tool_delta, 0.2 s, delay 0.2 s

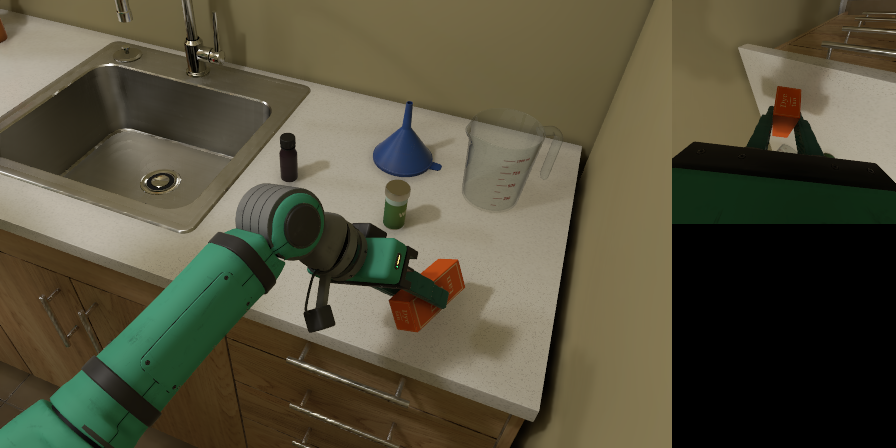R 136 607 483, 67 71 21, -70 52 49, 34. Camera 678, 2 70 71, 100 -2 0

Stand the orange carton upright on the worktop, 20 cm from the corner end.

R466499493499500406466
